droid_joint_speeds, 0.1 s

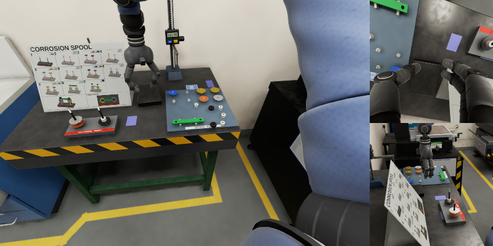R joints 125 24 -123 97 -68 29 73, 806 -114 136, 0 1 -100, 6 100 1, 50, tips 0 -37 177, 15 36 178, -15 36 178. Torso joints 510. Base. Camera 133 -35 530, 67 -27 -69, -38 -93 0

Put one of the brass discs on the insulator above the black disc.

[0.02, 0.29, -0.19, 0.05, 0.05, -0.11, -0.45, 0.67, 0.000, 0.000, 0.000, 0.000, 0.000, 0.000, 0.000, 0.000, 0.000, 0.007, 0.000, 0.000, 0.00]
